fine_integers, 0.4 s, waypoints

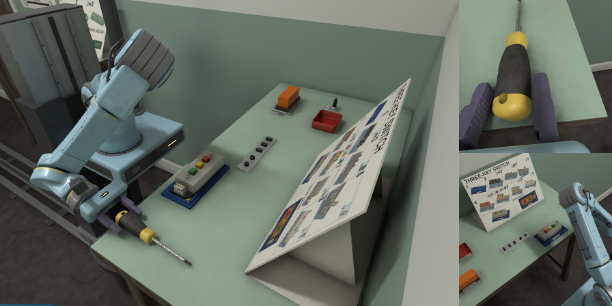R 436 -296 19, 94 0 -35, 0 -100 0, 46. Camera 856 -500 513, -44 67 -61, 84 54 -2
43600,-29621,1891,-25818,-17,-17877,4561

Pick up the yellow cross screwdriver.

44386,-29619,1763,-23308,32,-21045,4560
